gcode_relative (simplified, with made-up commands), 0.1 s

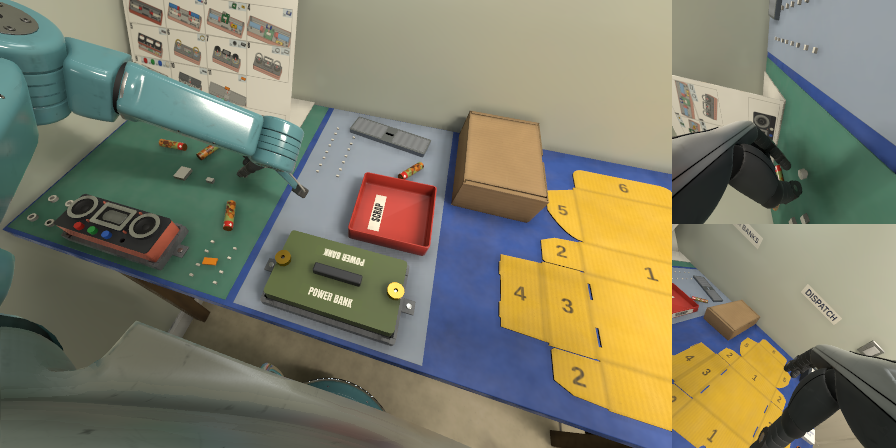R 314 -453 313, 0 0 -100, 100 0 0, 96, tips 15 -12 123, 21 106 124, 4 106 125. L 511 345 30, -16 67 -72, -98 -19 4, 9, tips 15 -28 124, 15 -63 125, 7 -43 74. Base. Head 18 57. Camera 158 22 470, 52 17 -84, 31 -95 0

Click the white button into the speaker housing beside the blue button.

T2 G91 G1 X-0.5 Y1.0 Z0.8 A-2.9 B0.3 C-2.1 S10.4
